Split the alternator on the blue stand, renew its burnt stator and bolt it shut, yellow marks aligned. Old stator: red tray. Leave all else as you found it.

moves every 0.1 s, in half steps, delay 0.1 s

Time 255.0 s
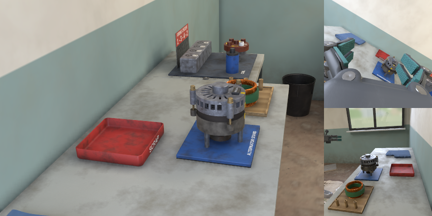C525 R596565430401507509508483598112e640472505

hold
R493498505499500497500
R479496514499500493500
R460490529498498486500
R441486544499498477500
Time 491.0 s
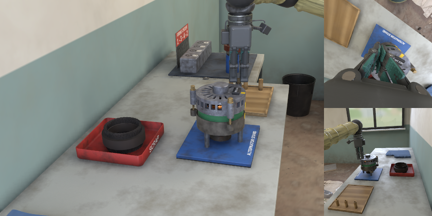C525 R548595504500600500479500402003e609555605

R503498499500604500500
R503496499500604500500
R503496499500606500500e505484498
R503496499500608500500
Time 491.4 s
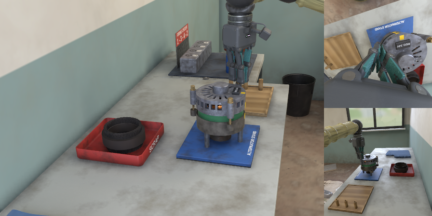C525 R548595504500600500417500445003e611551605

R503496499500606500500
R503496499500606500500
R503496499500606500500e507480499
R503496499500606500500
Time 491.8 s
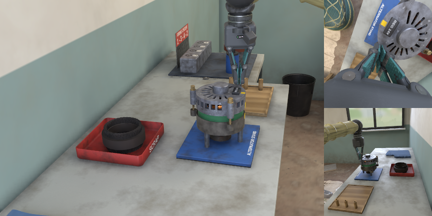C525 R548595504500600500402500521003e612546604

R503496499500606500500
R503496499500608500500e508478497
R503496499500606500500
R503494499500606500500
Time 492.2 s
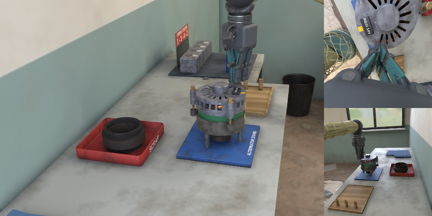C525 R548595504500600500447500585003e613542604

R503494499500606500500e509476496
R503494499500606500500
R503494499500608500500
R503494499502606501500e511470492
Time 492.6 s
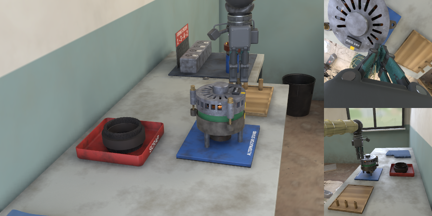C525 R548595504500600500523500597003e615537603

R503494499502606501500
R503494499500606500500
R503494499500608500500e509472491
R501494498500600500500
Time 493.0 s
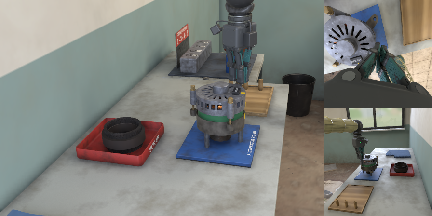C525 R548595504500600500586500552003e618531601

R501494498500580500500
R503494499500556500500
R503494499500528500500
hold
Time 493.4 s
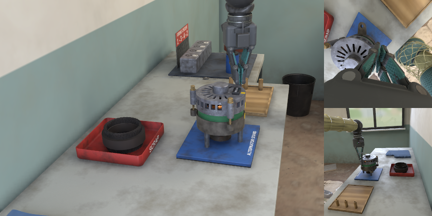C525 R548595504500600500600500501003e619526600

hold
R501494498500500500514
hold
hold
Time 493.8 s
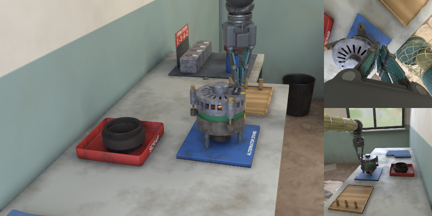C525 R548594504500600500600500500016e619525599

R500500500
R500500500500496500500
R502500501500464500500
R501500498500422500500e489528508
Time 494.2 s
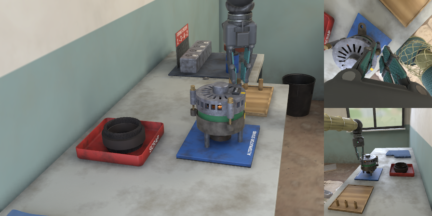C525 R548594504500600500600500504020e620525599

R500500500500398500500
R500502500500396500500
R501500498500396500500e489530508
R501500498500394500500
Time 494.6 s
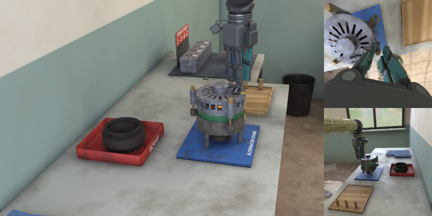C525 R548594504500600500571500571020e618531601

R500500500500394500500
R500500500500394500500e489528508
R501500498500394500500
R501502498500394500500
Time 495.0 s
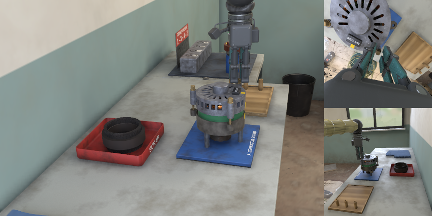C525 R548594504500600500498500600020e615537603

R500500500500396500500e491526504
R500500500500396500500
R500500500500396500500
R501500498500394500500e492524503
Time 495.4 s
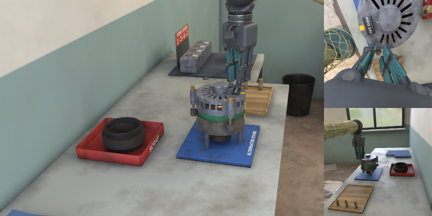C525 R548595504500600500428500569020e613543604

R501500498500394500500
R500500500500396500500
R500498500500396500500
R501500498500394500500e490524502
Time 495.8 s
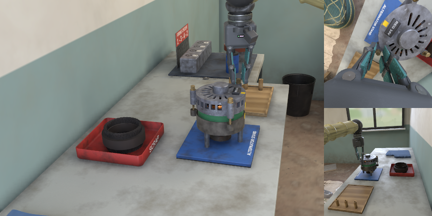C525 R548595504500600500400500496020e612547605

R501502498500394500500
R500502500500394500500
R501500498502394501500e493522501
R501500498502398501500
